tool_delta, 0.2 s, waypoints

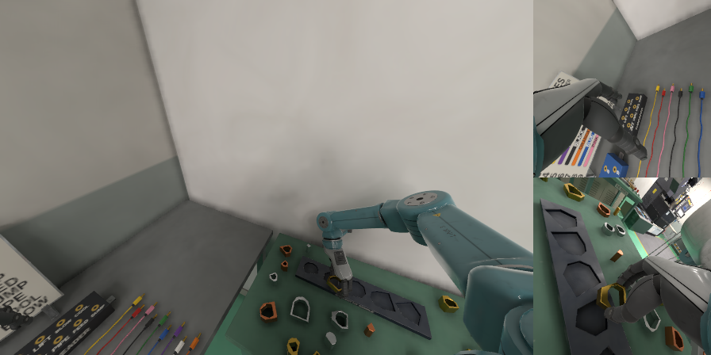R 248 632 356, -1 100 0, 14 0 -99, 49, tips 16 12 124, 24 75 125, 6 79 125. L -471 433 113, 0 100 0, 42 0 -91, 96, tips 15 12 123, 21 -106 124, 4 -106 125. Base. Head -25 30. Camera 690, 0 50 87, 100 0 0

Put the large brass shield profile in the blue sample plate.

R505474504501501493485t502522496i499489498m500491498 L500500500500500500500 B500500500 E501501
